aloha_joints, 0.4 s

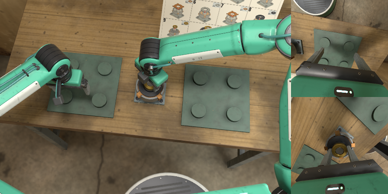R joints 114 9 -121 98 -67 61 133, 537 22 96, 0 1 -100, -84 -54 0, 49. L joints 107 56 -109 111 97 -82 38, 539 292 122, -1 0 -100, 25 97 0, 102. Torso joints 589. Camera 144 94 1049, 34 -5 -94, -14 -99 0
[1.863, 0.984, -1.910, 1.944, 1.690, -1.427, 0.667, 0.92, 1.990, 0.159, -2.117, 1.710, -1.175, 1.072, 2.328, 0.45, 0.589]

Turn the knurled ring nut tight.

[1.863, 0.983, -1.910, 1.944, 1.689, -1.426, 0.668, 0.92, 2.049, 0.116, -2.192, 1.706, -1.090, 1.008, 2.834, 0.58, 0.590]
